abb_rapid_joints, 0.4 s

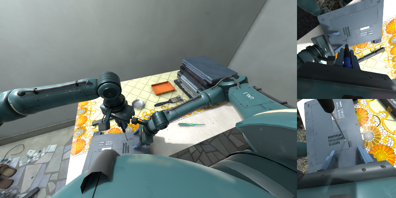R joints 71 43 -113 119 47 -33 17, 342 -41 39, 15 56 -82, 97 -25 1, 66. L joints 85 16 -89 110 86 -92 -129, 357 -2 192, 0 0 -100, 67 74 0, 17. Torso joints 383. Base. Head -20 45. Camera 105 -28 574, 67 -24 -71, -34 -94 0
T_ROB_R: MoveAbsJ [71.2,43.2,-113.0,119.4,47.0,-33.2,17.3], vmax, fine, tool0;
T_ROB_R: g_MoveTo 65.7;
T_ROB_L: MoveAbsJ [85.3,16.5,-88.7,109.5,85.6,-91.7,-128.9], vmax, fine, tool0;
T_ROB_L: g_MoveTo 16.6;
Set_torso [383.1];
Set_base [0.0,0.0,0.0];
Set_head [-20.1,44.9];

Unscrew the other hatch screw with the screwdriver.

T_ROB_R: MoveAbsJ [70.9,43.0,-112.9,119.3,46.4,-33.5,17.6], vmax, fine, tool0;
T_ROB_L: MoveAbsJ [86.1,16.2,-90.1,109.5,85.8,-90.3,-153.9], vmax, fine, tool0;
T_ROB_L: g_MoveTo 0.0;
Set_torso [381.9];
Set_base [-0.1,0.0,0.0];
